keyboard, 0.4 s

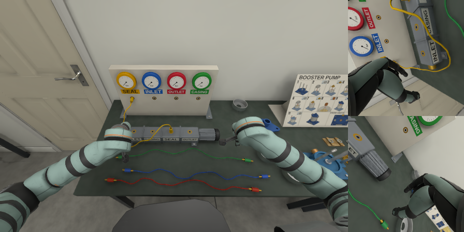R 265 498 308, 24 97 -6, 14 3 99, 28, tips 13 11 105, 13 67 106, 5 36 63. L -244 484 335, -74 63 26, -43 -14 -89, 29, tips 13 -11 105, 13 -68 105, 6 -37 62. Base. Head -6 47. Camera 657, 0 75 66, 100 0 0

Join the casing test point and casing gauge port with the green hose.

R> d47 f22 s18 k2 e1 l16 L> a7 f39 s25 i4 q16 l1 x1
